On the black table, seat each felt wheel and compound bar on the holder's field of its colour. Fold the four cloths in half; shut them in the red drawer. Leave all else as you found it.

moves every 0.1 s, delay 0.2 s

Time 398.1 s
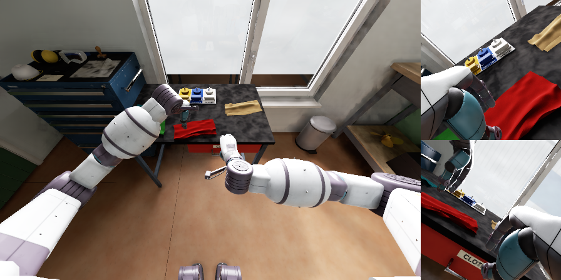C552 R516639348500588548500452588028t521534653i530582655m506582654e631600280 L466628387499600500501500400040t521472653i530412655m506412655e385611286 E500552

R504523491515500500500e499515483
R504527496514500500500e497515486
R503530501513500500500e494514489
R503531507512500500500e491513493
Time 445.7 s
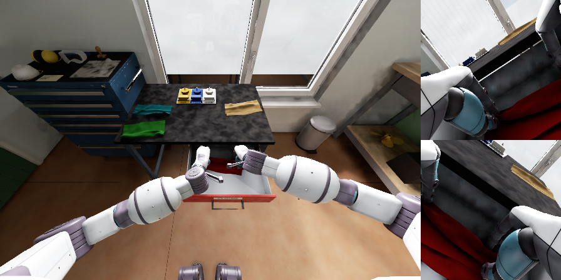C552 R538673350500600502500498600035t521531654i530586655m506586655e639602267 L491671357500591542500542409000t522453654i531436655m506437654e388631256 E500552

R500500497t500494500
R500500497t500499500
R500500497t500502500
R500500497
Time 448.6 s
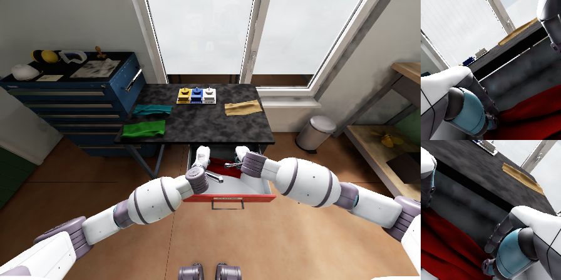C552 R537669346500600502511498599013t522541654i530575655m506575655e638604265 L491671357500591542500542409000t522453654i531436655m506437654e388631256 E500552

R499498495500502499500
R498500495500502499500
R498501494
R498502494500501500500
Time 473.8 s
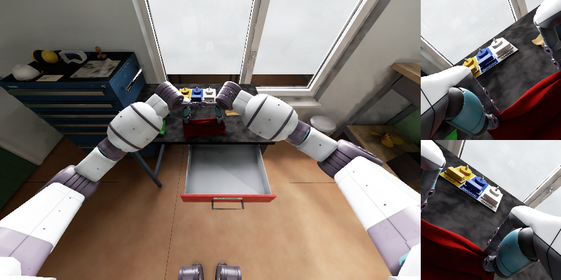C552 R511633398500600499500501600000t522545654i530565655m506562655e606595307 L465632398500600500500500400000t522452654i531435655m506437654e388609291 E500552

R500512516e493502503 L500512515
R500511516 L500512516
R500512515 L500513515
R500512515 L500511515
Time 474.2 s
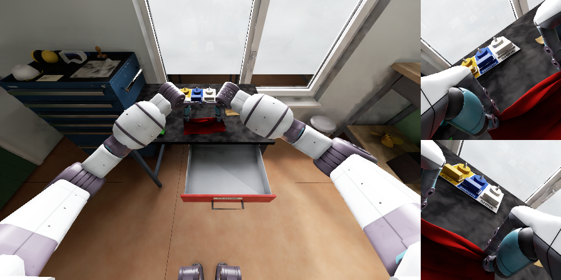C552 R511637405500600500500500600000t522545654i530565655m506562655e604595309 L465637405500600500500500400000t522452654i531435655m506437654e391609293 E500552

R500511512 L500510512
R500510509 L500509510
R501506506 L500507506
R500504503 L500504503
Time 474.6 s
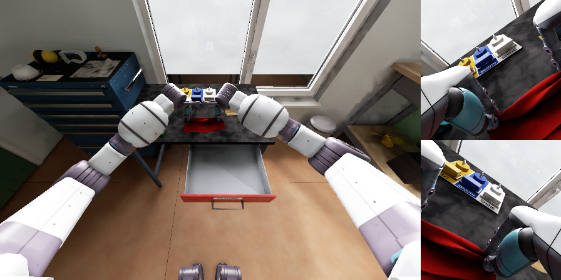C552 R511642411500600499499501600000t522545654i530565655m506562655e600595310 L465642410500600499500499400000t522452654i531435655m506437654e394610295 E500552

L500502501501500500500
R500501500
hold
L499500501
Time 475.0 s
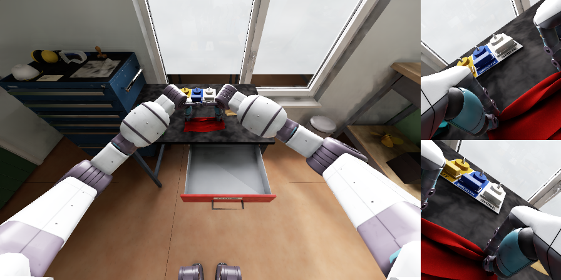C552 R511644412500600500500500600000t522545654i530565655m506562655e599596310 L465643412500600500500500400000t522452654i531435655m506437654e396610296 E500552

hold
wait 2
L500500501
hold
hold
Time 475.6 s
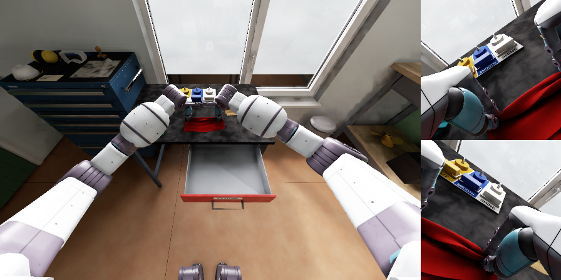C552 R511644412500600500500500600000t522545654i530565655m506562655e599596310 L465643412500600500500500400000t522452654i531435655m506437654e395610296 E500552

hold
R500500500501501500500
hold
R500501500502500500500
R500501500503500500500
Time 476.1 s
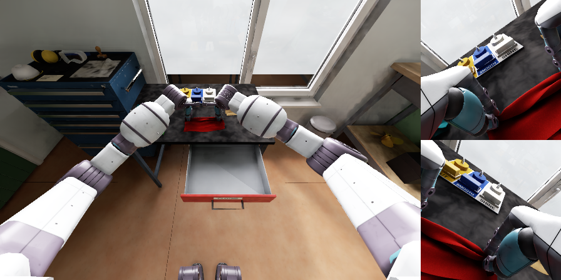C552 R511644412500600501500499600000t522545654i530565655m506562655e599596310 L465643413500600500500500400000t522452654i531435655m506437654e396610296 E500552

R500502499505500500500
R500502499505500500500
R500502498505500500500
R500501499504500500500
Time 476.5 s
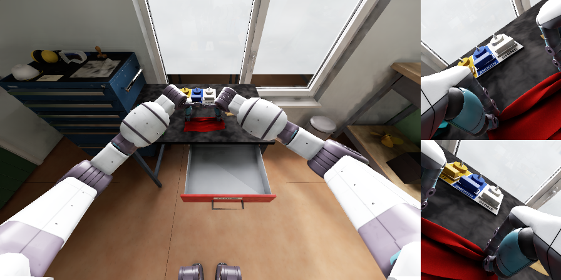C552 R511644412500600506500494600000t522545654i530565655m506562655e600597309 L465643413500600500500500400000t522452654i531435655m506437654e396610296 E500552

hold
R500502500501500500500
R500502500501500500500
hold
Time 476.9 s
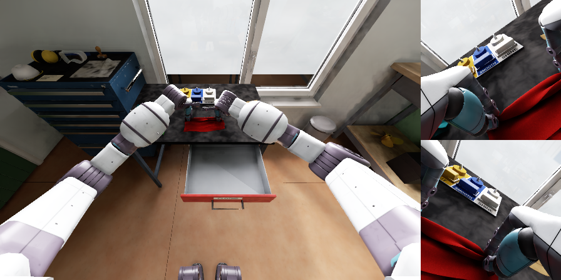C552 R511644412500600510500490600000t522545654i530565655m506562655e601599307 L465643413500600500500500400000t522452654i531435655m506437654e395610296 E500552

hold
hold
R500502501
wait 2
Rt501512496i500492497m500497498
Rt500500498i500505500m500509500
Rt500487499i500516500m500519500
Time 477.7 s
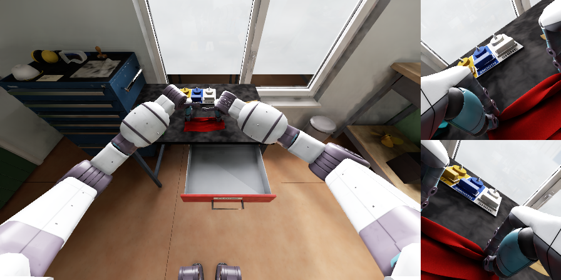C552 R511645412500599511500489599000t522545654i530565655m506562655e601599307 L465643413500600500500500400000t522452654i531435655m506437654e396610296 E500552

Rt499483500i500522500m501526502
Rt499481501i500519500m501518500
Rt500485500i500511499m500510499
Rt500488500i500504499
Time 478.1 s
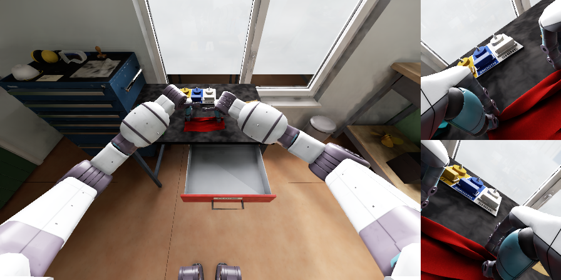C552 R511645412500599511500489599027t521535653i530582655m506583656e601599307 L465643413500600500500500400000t522452654i531435655m506437654e396610296 E500552

Rm500501500
hold
hold
R500502499t501497501
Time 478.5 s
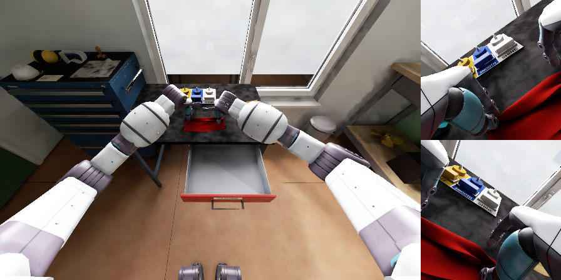C552 R511645412500599511500489599044t521524652i530589654m506589654e601599307 L465643413500600500500500400000t522452654i531435655m506437654e396610296 E500552

R500501498
R500501497t501498501
R500502496t501499501
R500502496
R500502496t500499501
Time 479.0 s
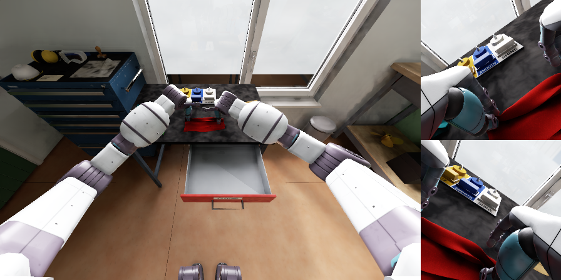C552 R511645412500599511500489599043t521525653i530589654m506588655e602599307 L465643413500600500500500400000t522452654i531435655m506437654e396610296 E500552

R500502496
R500502495
R500502495
R500502496
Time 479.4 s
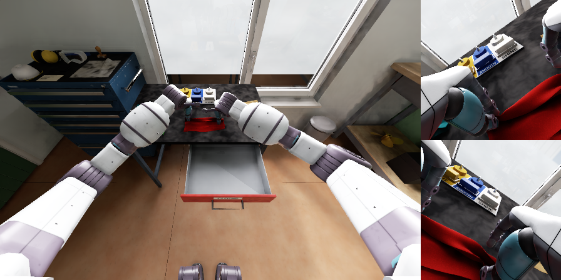C552 R511645410500599511500489599040t522528653i530589654m506588655e602599306 L465643413500600500500500400000t522452654i531435655m506437654e396610296 E500552

R499501496
R499502496
R499502496
R500501496
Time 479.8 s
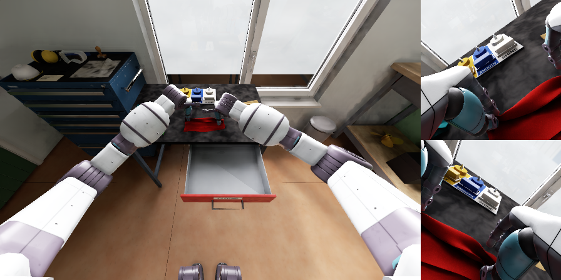C552 R511645409500599511500489599040t522528653i530589654m506588655e603600305 L465643413500600500500500400000t522452654i531435655m506437654e395610296 E500552

R500502496t499495501
hold
hold
hold
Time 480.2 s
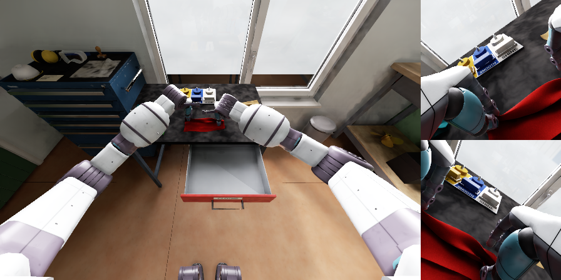C552 R511645407500599511500489599040t521528653i530589654m506588655e604600305 L465643413500600500500500400000t522452654i531435655m506437654e396610296 E500552

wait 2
R500500500499500500500
R500499500t500496500
R500499500498500500500t500496500
R500499501t500503500m500498500
R500498502498500500500t500507500i500496501m500495500
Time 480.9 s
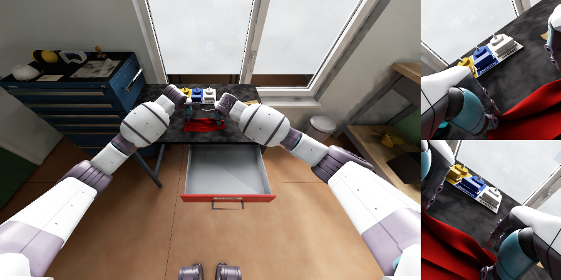C552 R511644407500600510500490600043t521526654i530589654m506588655e604600305 L465643413500600500500500400000t522452654i531435655m506437654e396610296 E500552

R500499503498500500500i500496500m500495500
R499499503498500500500t500507499i500495500m500495500
R499500503498500500500t500506500i500494500m500495500
R500500504498500500500t500505500i500495500m500495500
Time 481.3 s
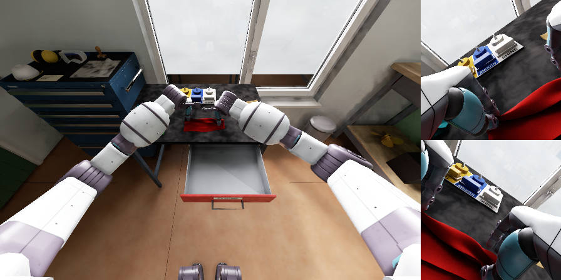C552 R511644408500600507500493600035t521530654i530586655m506584655e603599306 L465643413500600500500500400000t522452654i531435655m506437654e396610296 E500552

R500500504498500500500t500504500i500495500m500495500
R500499504t500505500i500494500m500495500
R500498504498500500500t500506500i500495500m500495500
R501498504t500506500i500494500m500495500
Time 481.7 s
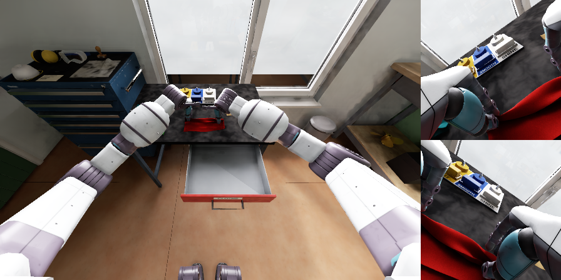C552 R511644409500600504500496600023t521536654i530580655m506579655e601598307 L465643413500600500500500400000t522452654i531435655m506437654e396610296 E500552

R500499504498500500500t500506500i500494500m500495500
R500499504498500500500t500506500i500494500m500495500
R500498504t500506500i500494500m500495500
R500499504499499500500t500506500i500494500m500494500
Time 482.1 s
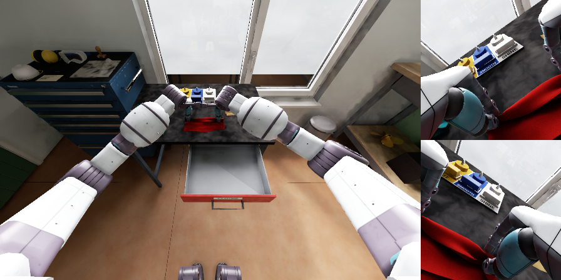C552 R511643410500600501500499600010t521543654i530573655m506573655e600597309 L465643413500600500500500400000t522452654i531435655m506437654e396610296 E500552

R500500503t500506500i500494500m500494500
R500500502500500500500t500506499i500493499m500494499
R500500501t500507499i500493499m500494500
Rt501509498m500498499
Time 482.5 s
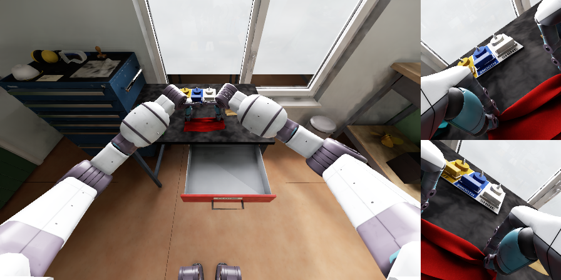C552 R511643412500600500499500600000t521548654i530567656m506566655e599596310 L465643413500600500500500400000t522452654i531435655m506437654e396610296 E500552

Rt501514496i499491497m500498498
Rt502519494i499488496m500496497
hold
hold
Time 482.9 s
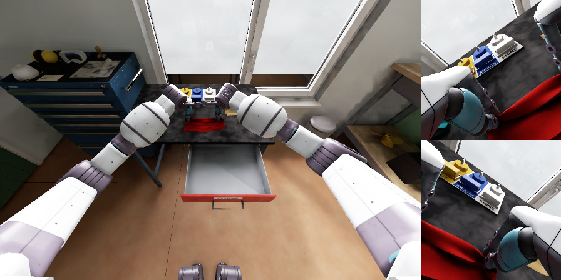C552 R511643412500600500500500600000t521548655i530565656m506563654e599596310 L465643413500600500500500400000t522452654i531435655m506437654e396610296 E500552

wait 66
R500499500 L500499499
R500497499 L500496499
R500493497 L500493498
R500490496 L500489497
R500486494 L500486495
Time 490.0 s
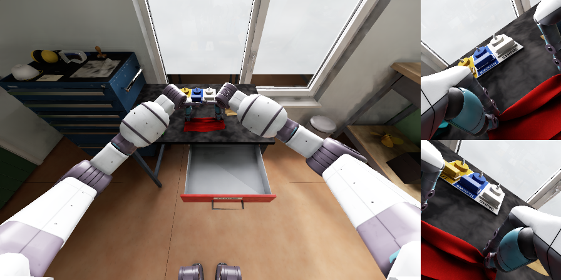C552 R511642412500600500500500600000t521549655i531565656m506562654e599596310 L465642412500600500500500400000t522452654i531435655m506437654e395610295 E500552

R500483493 L500482493
R500482492e507492502 L500481492
R501483491 L501481492
R502483490 L502483491
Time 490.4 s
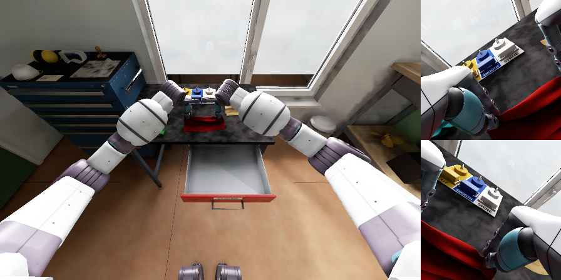C552 R511636409500600500500500600000t521549655i531565656m506562654e601595310 L465636410500600501500501400000t522452654i531435655m506437654e394609296 E500552

R502484489 L502483490
R503484489 L502483489
R503485488 L502483488
R503485488 L502484488
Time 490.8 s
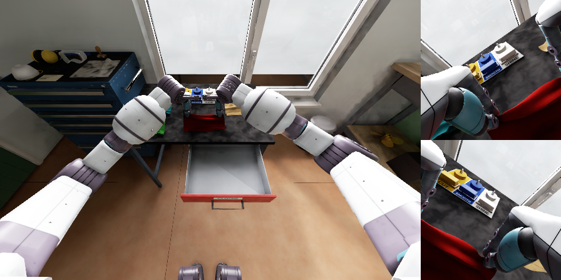C552 R512629405500600500500500600000t521549655i531565656m506562654e604593310 L466629406500600501500501400000t522452654i531435655m506437654e392607296 E500552

R502486488 L503484487
R502486487 L503485486e495495501
R503487486 L503487485
R504488485 L504488485
